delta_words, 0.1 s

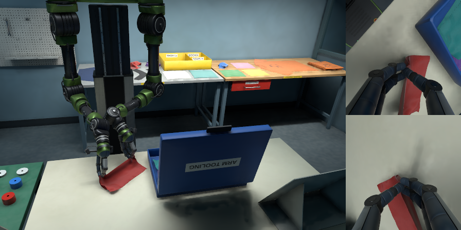R -314 813 985, -3 93 -37, -52 30 80, 0, tips 0 -6 145, 12 2 146, -12 2 146. L -200 811 1138, 21 97 -16, 77 -26 -58, 0, tips 0 6 145, 12 -4 146, -12 -1 146. Base. Camera 864, 1 44 90, 100 -3 0

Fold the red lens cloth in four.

R left 18 down 18 away 13 tipaway 0 open 1t500529481i500476486m500476486 L left 16 down 18 away 14 tipright 1t500471481i500523486m500524486 B500500500
